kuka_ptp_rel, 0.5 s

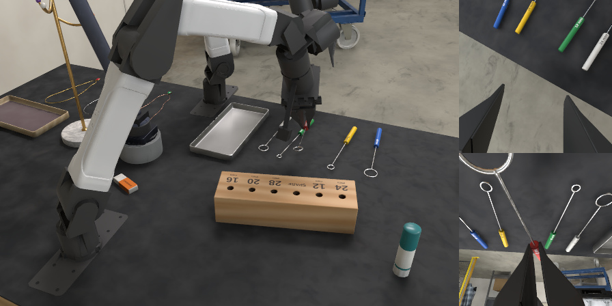R joints 52 32 74 45 75 -43, 359 103 82, 8 52 -85, -98 -11 -16, 10. L joints -36 -7 124 55 58 66, 331 343 112, 41 -35 -84, -91 -22 -35, 75. Camera 517 -704 557, -32 77 -56, 93 36 -3

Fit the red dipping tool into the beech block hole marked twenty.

R: PTP_REL {A1 3.00, A2 -9.47, A3 3.08, A4 14.00, A5 12.51, A6 -12.44}
R: GRIP(0.0)
